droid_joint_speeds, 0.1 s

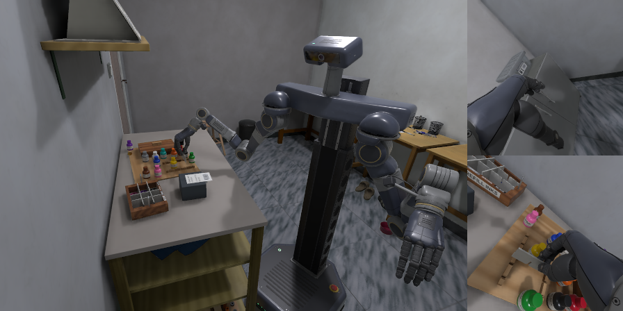R joints 94 43 -27 85 48 -90 -34, 303 -637 86, 7 0 -100, 94 -33 7, 0, tips 15 42 124, 24 53 126, 6 53 125, -10 40 60, -21 41 54. L joints 99 37 -42 129 56 -99 -5, 341 419 172, 20 4 -98, -96 -17 -20, 96, tips 15 12 123, 21 -106 124, 4 -106 125, -13 -107 122, -28 -104 102. Torso joints 520. Base. Camera 975 439 680, -63 -64 -44, -72 69 3

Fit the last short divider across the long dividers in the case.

[-0.35, 0.07, -0.07, 0.46, -0.57, -0.02, 1.17, 1.00, 0.000, 0.000, 0.000, 0.000, 0.000, 0.000, 0.000, 0.000, 0.000, 0.000, 0.000, 0.000, 0.000, 0.000, 0.000, 0.00, 0.00, 0.00, 0.00, 0.00, 0.00, 0.00, 0.00, 0.000, 0.000, 0.000, 0.000, 0.000, 0.000, 0.000, 0.000, 0.000, 0.000, 0.000, 0.000, 0.000, 0.000, 0.000, 0.000, 0.000, 0.000, 0.00]
